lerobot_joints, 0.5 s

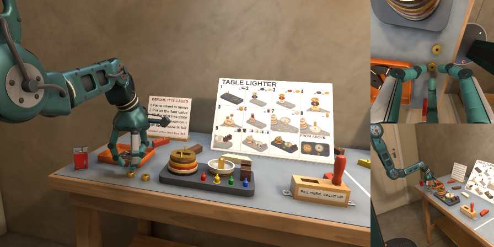R joints -11 6 93 -15 -65 -154, 463 53 44, -6 1 -100, -98 21 6, 28, tips 0 -22 152, 20 11 153, -19 11 153. Torso joints 833. Base. Camera -19 -307 300, 90 37 -24, 39 -92 4
{"j1.pos": -11.3, "j2.pos": 5.9, "j3.pos": 93.1, "j4.pos": -15.4, "j5.pos": -65.5, "j6.pos": -154.2, "grip.pos": 19, "thumb_x.pos": 0.0, "thumb_y.pos": -22.3, "thumb_z.pos": 152.3, "index_x.pos": 19.6, "index_y.pos": 11.3, "index_z.pos": 152.8, "middle_x.pos": -19.3, "middle_y.pos": 11.1, "middle_z.pos": 152.6, "t1.pos": 833.4, "forward.pos": 0.0, "left.pos": 0.0, "turn_left.pos": 0.0}

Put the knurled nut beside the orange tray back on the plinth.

{"j1.pos": -11.0, "j2.pos": 5.8, "j3.pos": 88.7, "j4.pos": -15.8, "j5.pos": -61.0, "j6.pos": -153.2, "grip.pos": 20, "thumb_x.pos": 0.0, "thumb_y.pos": -22.5, "thumb_z.pos": 152.4, "index_x.pos": 19.9, "index_y.pos": 11.6, "index_z.pos": 152.9, "middle_x.pos": -19.6, "middle_y.pos": 11.3, "middle_z.pos": 152.8, "t1.pos": 833.4, "forward.pos": 0.0, "left.pos": 0.0, "turn_left.pos": 0.0}
